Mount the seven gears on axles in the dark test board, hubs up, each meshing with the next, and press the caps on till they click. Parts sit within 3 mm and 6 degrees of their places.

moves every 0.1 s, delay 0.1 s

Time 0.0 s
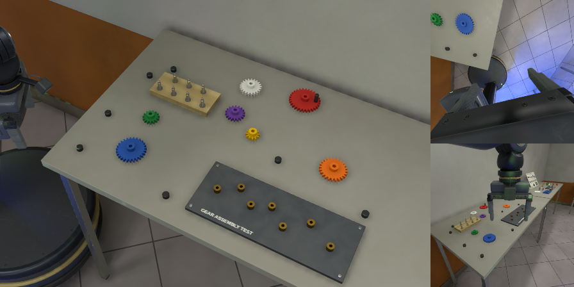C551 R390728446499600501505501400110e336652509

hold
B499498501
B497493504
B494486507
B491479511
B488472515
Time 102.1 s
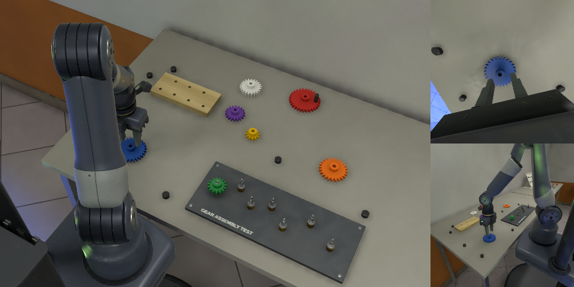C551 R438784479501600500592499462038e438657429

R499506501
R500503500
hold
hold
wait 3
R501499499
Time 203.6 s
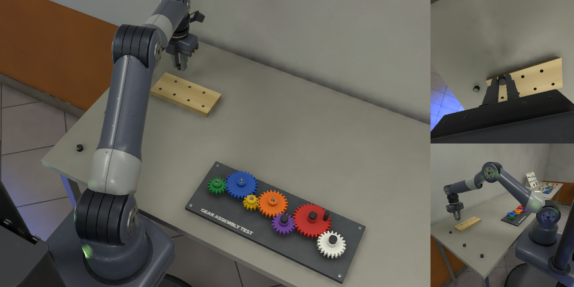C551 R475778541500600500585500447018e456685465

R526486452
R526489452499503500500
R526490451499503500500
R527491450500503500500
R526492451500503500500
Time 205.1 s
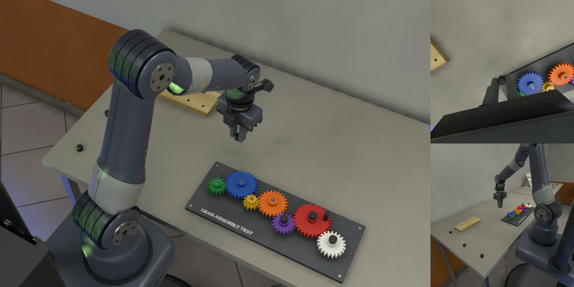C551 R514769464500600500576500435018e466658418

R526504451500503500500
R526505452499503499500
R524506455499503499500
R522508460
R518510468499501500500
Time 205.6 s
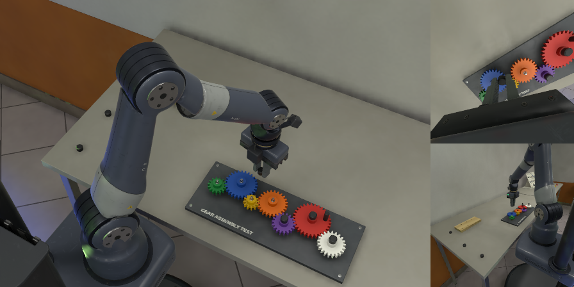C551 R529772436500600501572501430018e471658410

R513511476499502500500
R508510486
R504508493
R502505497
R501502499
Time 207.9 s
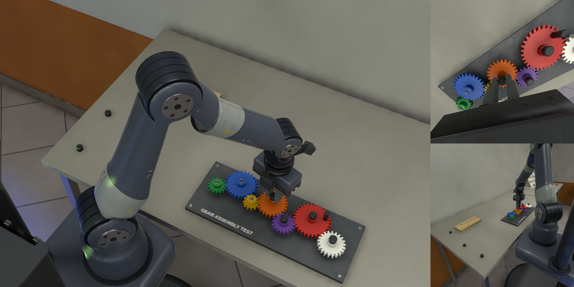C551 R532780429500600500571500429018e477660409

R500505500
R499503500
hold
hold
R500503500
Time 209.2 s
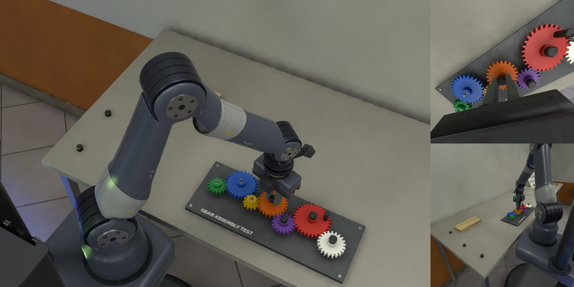C551 R532781429500600500571500429018e478661409

R500496500
hold
hold
hold
R500501499
R500503499500500500510
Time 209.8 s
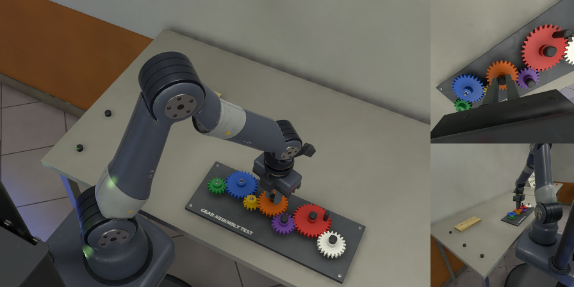C551 R532781429500600500571500429018e478660409

R500503500500500500509
hold
R499500500
hold
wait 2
R500497500
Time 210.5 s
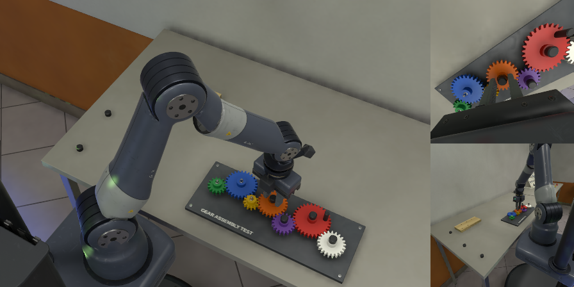C551 R532781429500600500571500429027e478661409

R500494500
R500490499
R498486500500500500505
R489482507500499500500
R477480516500498500500
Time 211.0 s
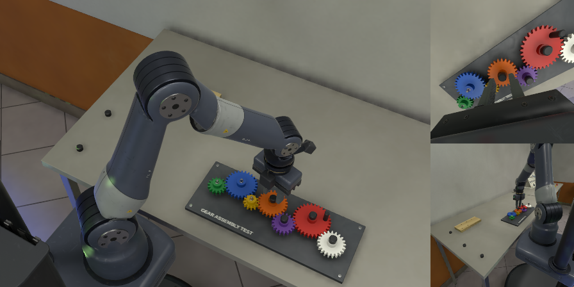C551 R529774431500600500571500430032e473658408

R465483524500497500500
R458488529500496500500
R455492532501495500500
R454494533501495500500
R454496532500496501500
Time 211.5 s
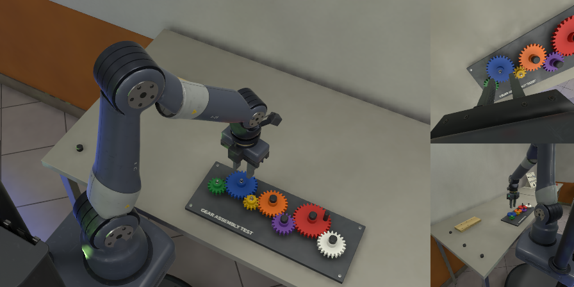C551 R507769448501600500577499436032e458654409

R454498532500496501500
R454499533501495501500
R454500533501495501500
R453500533501496501500
R453501533501496501500
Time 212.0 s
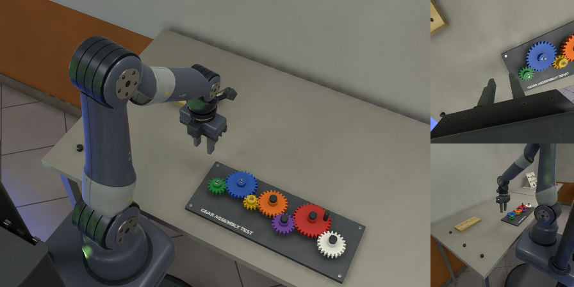C551 R484768464500600500581499442032e450653412

R454502533501495501500
R454504533500495501500
R454504533500496501500
R454505533501496501500
R454506533501495501500
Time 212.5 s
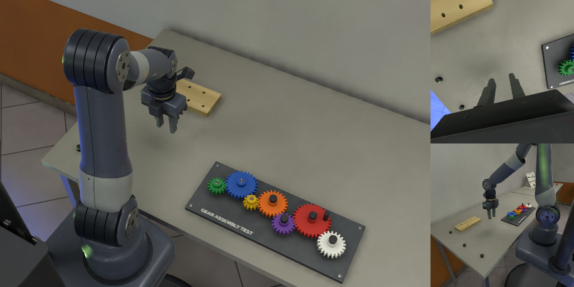C551 R457771484501600500586499449032e445655421

R454507533501495501500
R455509532500496501500
R455510532500496501500
R455512532501496501500
R457514531501496500500
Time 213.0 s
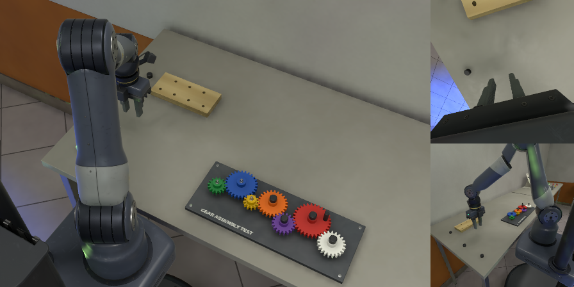C551 R433776502500600500590499456032e438660437

R459517529501496500500
R465518525500496501500
R474519519500497501500
R482519513501498501500
R490515507
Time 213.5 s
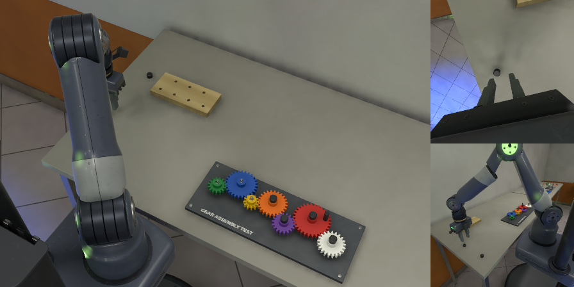C551 R418786513500600500592500462032e430670451

R496511503
R500506500
R500503499500500500500
hold
hold
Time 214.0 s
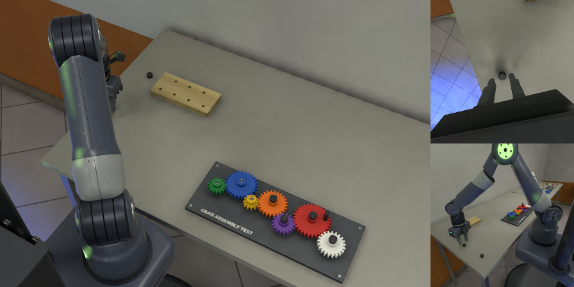C551 R418789513500600500592500462032e429672453

hold
hold
R501499499
R502499499
hold
R501499499
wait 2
R500503499
R500506499
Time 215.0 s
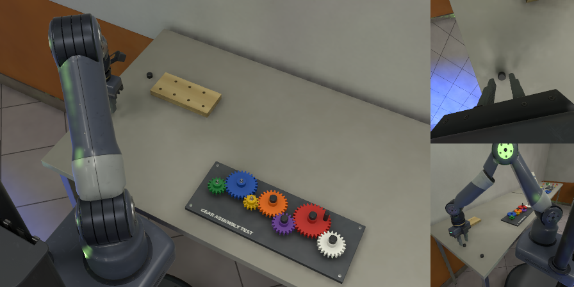C551 R418789513500600500592500462032e429672453

R500509500
R501509500500500500494
R501508499
R501505499
R500502499
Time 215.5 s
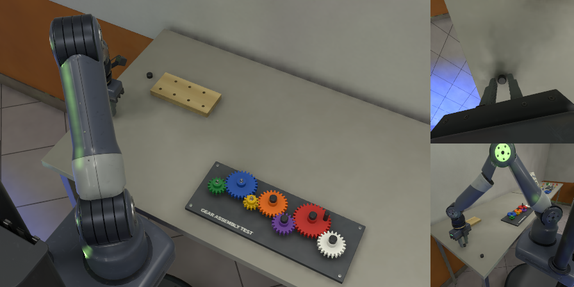C551 R418794513500600500592500462026e428674455

hold
hold
R501499499500500500474
hold
hold
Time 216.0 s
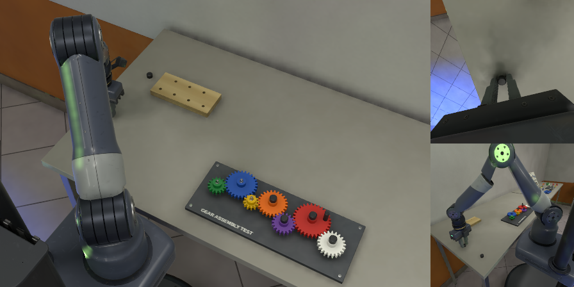C551 R418794513500600500592500462018e428674456

hold
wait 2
R500495499
R501490499
R504483496
R509478492500501500500
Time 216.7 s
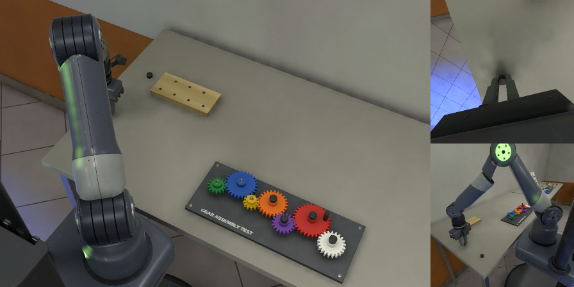C551 R419790513500600500592500462018e429672453

R519475484500502500500
R530475476500503500500
R537477471500504500500
R539481468500505500500
R540486468500505500500
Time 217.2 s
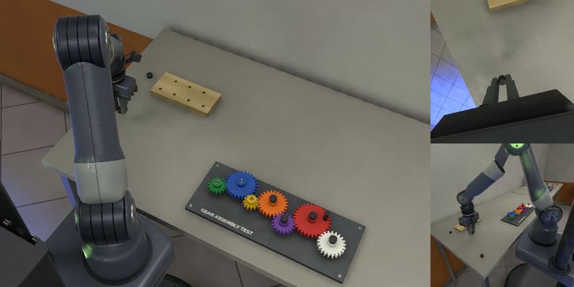C551 R434778500500600501590501456018e437661438

R541488467499504499500
R541490467499504499500
R542491467500504499500
R543492467500505500500
R542493467499505500500
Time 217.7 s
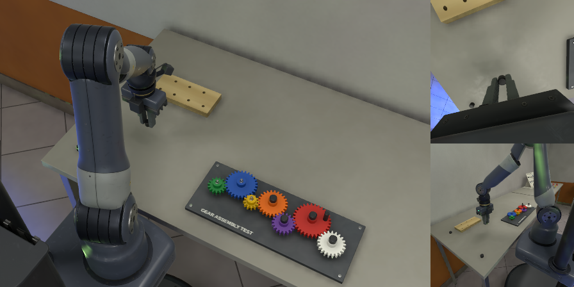C551 R456772482499600501586501448018e444655422

R542495466499504499500
R543496466500504499500
R543496467500505499500
R543497466499505499500
R543499466499504499500
